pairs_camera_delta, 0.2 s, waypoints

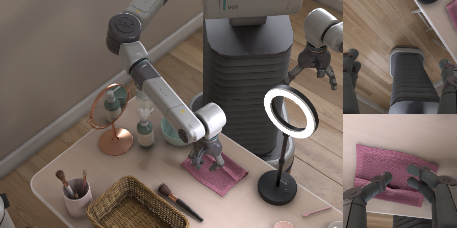R 110 164 1817, 0 64 77, -90 -34 29, 23, tips 0 -21 145, 12 19 146, -12 20 147. L 418 -89 1736, 4 66 75, -100 6 1, 126, tips 0 75 145, 12 -74 147, -12 -74 147. Camera 1543, -4 -66 -75

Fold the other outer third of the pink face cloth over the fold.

R: position x=-7 y=+5 z=-2 rotation rx=-1.3 ry=-14.9 rz=-20.2 grip=+1 thumb thumb_x=+0 thumb_y=+1 thumb_z=+0 index index_x=+0 index_y=+1 index_z=+0 middle middle_x=+0 middle_y=+0 middle_z=+0 | L: position x=+0 y=+0 z=+0 rotation rx=-0.1 ry=+0.0 rz=+0.0
